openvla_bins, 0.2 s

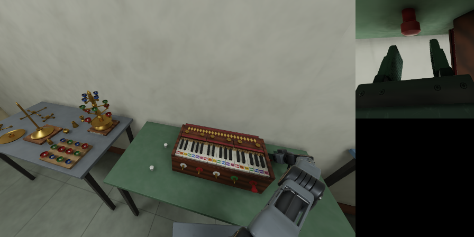R 632 242 874, -18 6 98, -97 17 -19, 47. Base. Camera 792, 0 -79 -62

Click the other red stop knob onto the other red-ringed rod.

128 136 134 128 128 128 108 128 128 128
